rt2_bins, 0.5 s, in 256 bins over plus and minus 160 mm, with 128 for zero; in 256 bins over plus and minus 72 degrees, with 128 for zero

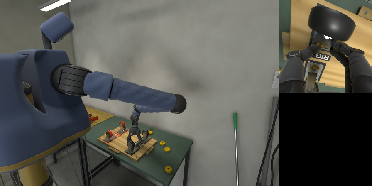R 585 -142 49, -1 3 -100, -28 96 3, 32, tips 0 -28 176, 15 27 178, -15 27 178. Base. Camera -248 -880 826, 75 61 -26, 63 -78 -1

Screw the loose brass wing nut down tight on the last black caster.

0 130 123 128 128 128 124 251 128 149 121 128 116 125 128 116 125 128 128 128
